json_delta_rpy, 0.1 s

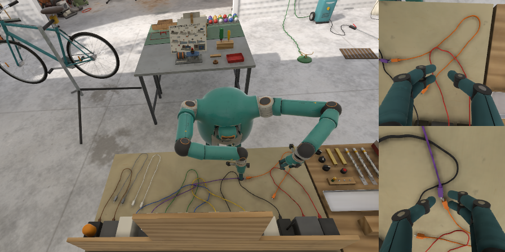R 368 65 908, -4 10 -99, -99 16 5, 23, tips 0 -21 145, 12 19 146, -12 19 147. L 372 310 994, -22 -5 -97, -1 100 -5, 22, tips 0 20 145, 12 -19 146, -12 -19 146. Base. Camera 974 -124 2038, -67 -9 -74, -2 99 -10

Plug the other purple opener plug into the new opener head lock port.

{"right": {"position": {"x": -0.1, "y": 0.9, "z": -10.3}}}
